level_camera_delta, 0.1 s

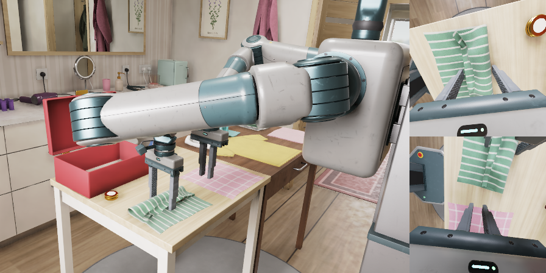R 36 462 1047, -1 100 0, -81 0 59, 25. L -104 519 935, -1 100 0, -77 -1 64, 80. Base. Camera 534, 2 30 95, 100 -7 0

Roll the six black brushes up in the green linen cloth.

R500500500 L501500500500500500491 B500500500
